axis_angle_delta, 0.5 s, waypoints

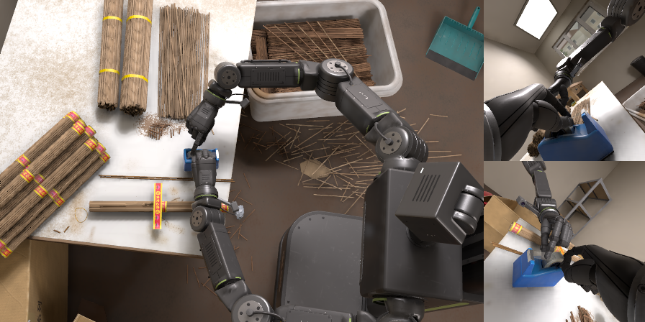R 559 -264 623, 15 34 -93, 38 84 37, 0, tips 27 66 79, 24 91 102, 5 34 54, -8 31 50, -19 31 46. L 526 -220 627, 15 -73 -67, -13 65 -75, 0, tips 13 -34 105, 14 -44 106, 5 -36 60, -8 -34 53, -18 -33 48. Camera 500 293 2024, -5 -34 -94, -99 -13 10

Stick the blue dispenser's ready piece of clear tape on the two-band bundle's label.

right position: 0.0 0.0 -0.1; rotation: -0.53 0.63 0.57 0.3; thumb: 0.1 -0.1 0.0; index: 0.0 -0.1 0.0; middle: 0.0 -0.1 0.0; ring: 0.0 0.0 0.0; little: 0.0 0.0 0.0
left position: 0.0 0.0 1.5; thumb: 0.1 -1.1 -0.4; index: 0.2 1.1 -0.4; middle: 0.0 0.0 -0.5; ring: 0.0 0.0 -0.4; little: 0.0 0.0 -0.3
